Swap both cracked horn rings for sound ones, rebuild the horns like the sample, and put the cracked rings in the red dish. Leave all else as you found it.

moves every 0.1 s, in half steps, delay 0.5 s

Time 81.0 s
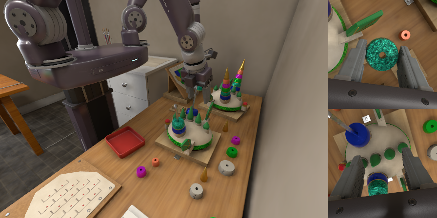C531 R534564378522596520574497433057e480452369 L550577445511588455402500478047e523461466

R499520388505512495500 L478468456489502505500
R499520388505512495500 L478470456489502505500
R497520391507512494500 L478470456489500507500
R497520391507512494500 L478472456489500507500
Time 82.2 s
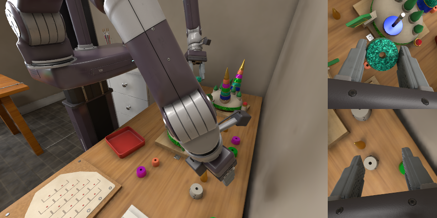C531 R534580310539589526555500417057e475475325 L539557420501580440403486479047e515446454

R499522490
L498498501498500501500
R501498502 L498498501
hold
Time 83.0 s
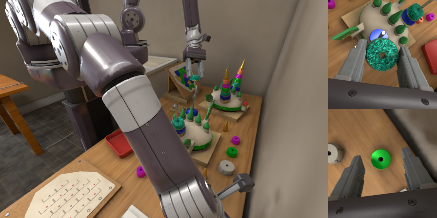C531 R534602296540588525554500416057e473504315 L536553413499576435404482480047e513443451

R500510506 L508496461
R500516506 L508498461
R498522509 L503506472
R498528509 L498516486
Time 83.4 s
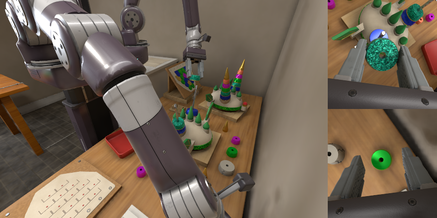C531 R534602296540588525553500415057e473504315 L536553413499576435404482480047e514443451

R498532507 L495522495
R499530502 L495528495
R498526501 L492546492
R498522501 L488566487
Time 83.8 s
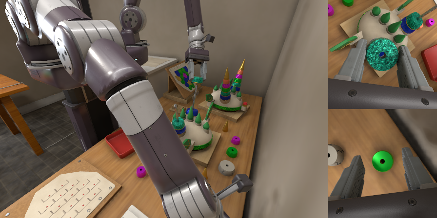C531 R534605297540588525553500416057e473506316 L538553405499577436404482480047e514443446

R498514501 L487580483
R500508500 L487582483
R500506500 L488572487501500498500
R498506501 L489556491
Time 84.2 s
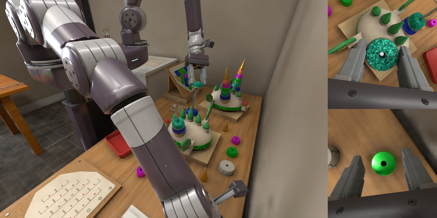C531 R534612298539588525554500416057e473512317 L537558403499577436404482480047e516447444

R497504503 L492536494
R497502503 L495520497
hold
R498498501
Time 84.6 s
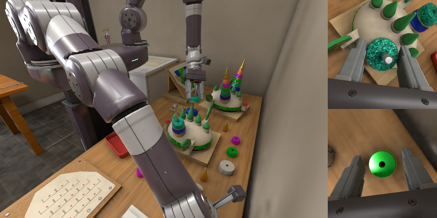C531 R534615298540588525553500416057e472517317 L535575400498576436404481480047e522461440

L499500502
hold
hold
R499498502500500500460 L499500502500500500515
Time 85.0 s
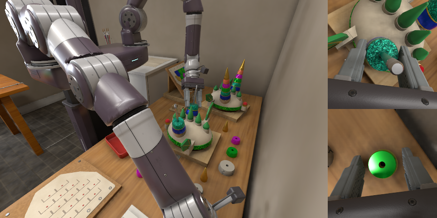C531 R534616298540588525553500416057e472519318 L534582398499577436404482480047e524469438

R499498502500500500460
R499496502500500500460
R498496501500500500490
R498498501500500500490
R498498501500500500490
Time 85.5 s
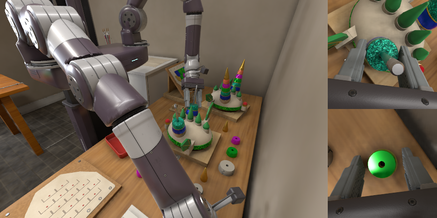C531 R534616298540588525553500415057e472519318 L534582398499577436404482480050e524469438

hold
hold
L498498501
hold
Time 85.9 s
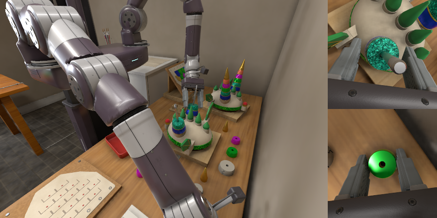C531 R534616298540588525553500415042e472519318 L534582398499577436404482480062e524470438

hold
R496484501 L500484506
R497466503 L502464516
R492440510500498500500 L503438528
R488420524501496498500 L507420533
R477414544505492496500 L522416513505500496500
R469422562507490496500 L539428483511500495495
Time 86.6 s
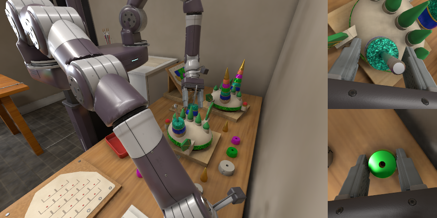C531 R534616298539588525553500415042e472519318 L534582398499577436404482480062e524469438

R464430572509486495500e487416522 L549460445515500494500e490466478
R461434577509486495500 L557490420514502492500
R460436581511486495500 L558504410516502489500
R460436581511486495500 L558506410518500489500
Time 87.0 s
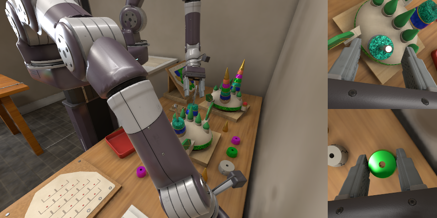C531 R533603301541588526555499416042e474505317 L535569404500577436404483480062e521459443

R460434581509484495500 L557518412516498489500
R460434581509484495500 L555536419512498491500
R460434581509486494500 L548560433506500492500
R460436581511486493500 L542580449503500495500
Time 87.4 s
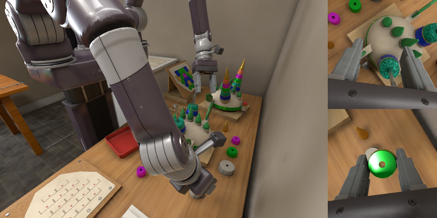C531 R525589315541585533561501421042e471485321 L546562391503583444403490479057e517451434

R460434581511486493500 L536594459
R462434581509484494500 L534598464
R461438577509486494500 L532598466
R464442572509486494500 L531592469
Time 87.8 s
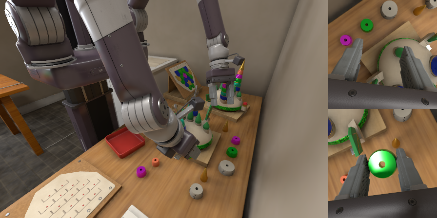C531 R518576331541581542569503428042e467470328 L558568373509588453402498478057e521456420

R472456555507490496500 L522570475
R481470538505492496500 L514546484
R491484519 L507522494
hold
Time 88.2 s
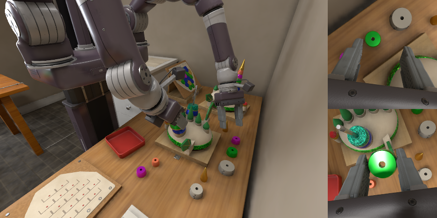C531 R510563347541577549575502434042e461458336 L565587364509589454402499479057e528474411

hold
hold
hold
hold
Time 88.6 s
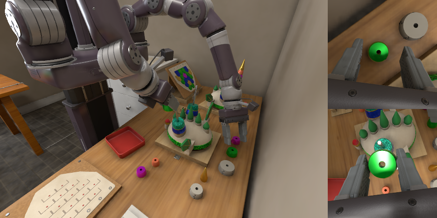C531 R505555357540573555579502439042e456450342 L570600359510588454402499479057e532491407

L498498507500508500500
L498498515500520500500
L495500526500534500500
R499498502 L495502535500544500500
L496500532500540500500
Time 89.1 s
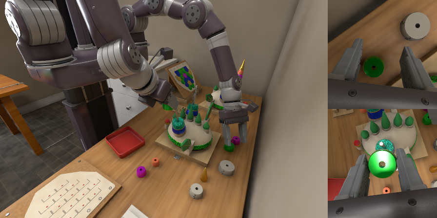C531 R505555357540573555580503439042e456450342 L570601359510588454402500478057e532492407

L496500524500528500500
L495500512500514500500
hold
hold
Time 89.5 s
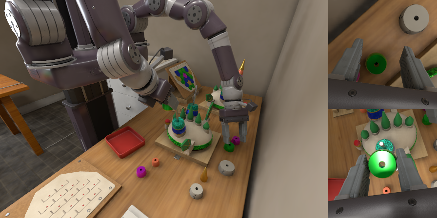C531 R505555357540573555580503439042e456450342 L570601362504588453400500492057e533493410

hold
R508496514 L500500500
R518494526501500502500 L500506500
R523496533 L498514501
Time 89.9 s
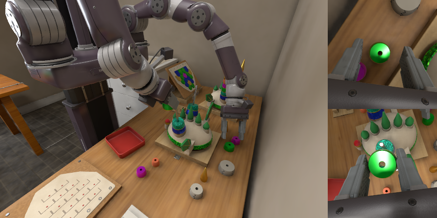C531 R505554358540573555580503439042e456450342 L569601367494588454401500513057e536494413

R521500530 L498520501
R512510522500500500500 L498528501
R505518511 L498532501
R502526508 L496532501
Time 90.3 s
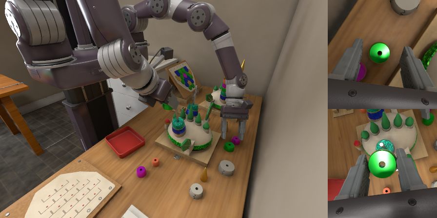C531 R506554358540573555580503439042e456450343 L569602367494588454401500513057e536495413

R502536508 L498528501
R506558513 L498520501
R509574516 L498514501
R507574517 L500508500
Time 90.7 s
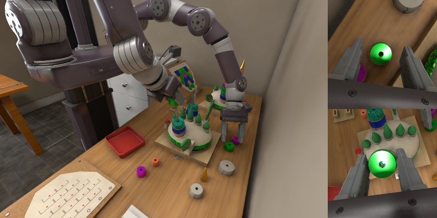C531 R510555364539574555580504440042e459450346 L570606367494588454401500513057e536499413

R506560515 L498508501
R503540510 L498504501
R500522506 L496504501
R499508502
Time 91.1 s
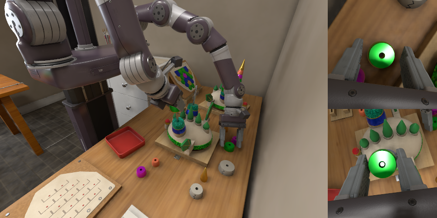C531 R511563366538574556580504440042e463457345 L569612367494588454401500513057e536506413

hold
hold
R498498501500500500513 L498498501500500500460
L498498501500500500460
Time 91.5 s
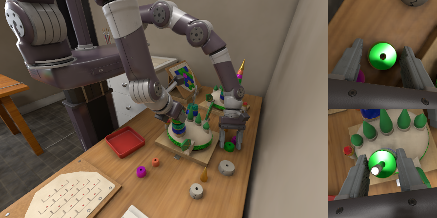C531 R513577369538574556580504440042e469468346 L569614367494588454401500513057e536508413

L498498501500500500460
L498496501500500500490
L498496501500500500490
L498498501500500500490
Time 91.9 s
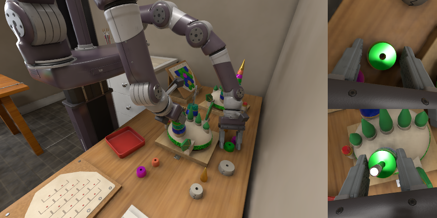C531 R513578369538574555580504440042e469469346 L569615367494588454401500513057e536508413

hold
hold
hold
hold
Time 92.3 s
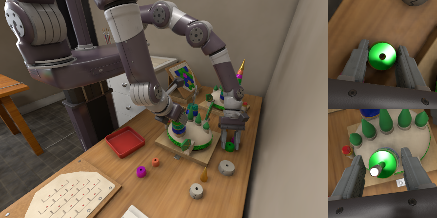C531 R513578369538574555580504440055e469469346 L569615367494588454401500513042e536508413

hold
R495492497 L499480502
R491480490 L497458503
R485462481 L491426511498498501500
R478452473 L482404519497494503500
R465460462496500501500 L473394536493490504500
R452480455493500504500 L462398550491488506500
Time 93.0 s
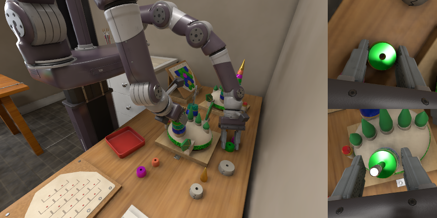C531 R513578369538574555580504440055e469469346 L569615367494588454401500513042e536509413

R447514456491500505500 L458402557490486509500
R448546460489500507496 L456404560491484511500
R449564464489500507500 L456406558491484511500
R451564464489500507500 L456404558491484511500
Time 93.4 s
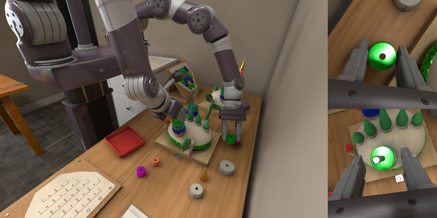C531 R511571366539574555580504439055e466463344 L568601369495588452401500511042e536493415

R449564464489500505500 L456404558491484511500
R449564464487502506500 L454406560492484510500
R449564466487502506500 L452408561492486510500
R449564466488500508500 L449416566491486511500
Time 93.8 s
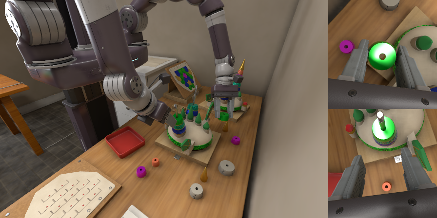C531 R501573357536578551579503439051e461462339 L561581380497584446400496500042e532471424

R454558467488500508500 L443448572492490510500
R459552472489500505500 L437482573496492507500
R471538479493500504500 L445504558
R480522489495500504500 L461514540
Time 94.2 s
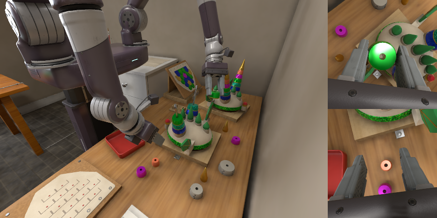C531 R491587349533583545579501439051e459471333 L552561392499580440401489488042e524453435

R490508494 L481512520
R496502499
hold
hold
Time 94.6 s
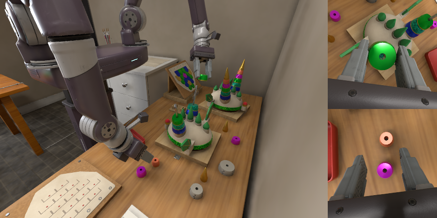C531 R481599343530587539579500439051e456480328 L541550407500577436403483481042e515442446

R498502501 L500496485
R498508501 L504496470
R499516498 L504500462
R499522498 L505504464
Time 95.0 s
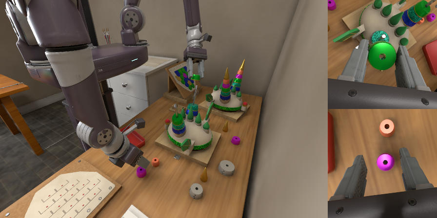C531 R479602341528588537579500439051e455482327 L536552412499577436404483480042e514443449

R498528501 L500512477
R498534501499502498500 L495518491
R498534501 L495526495
R498528501 L494536493
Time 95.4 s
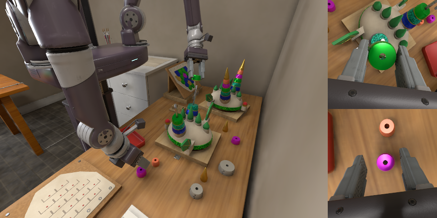C531 R479603342528588537579500439051e455483327 L537552409499577437404482480042e514442447

R498520501 L491556488e540548487
R498514501 L488574485e547560481
R500512500 L488574485
R500508500 L489562489
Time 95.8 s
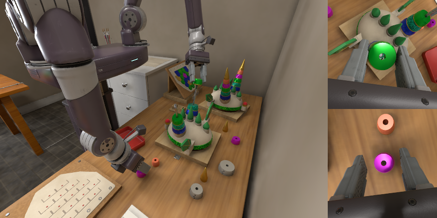C531 R479609341529588537579500439051e456489326 L537555404499577436404482480042e516445444

R498504501 L492538492
R496504501 L495520497
L496508499
L498502501
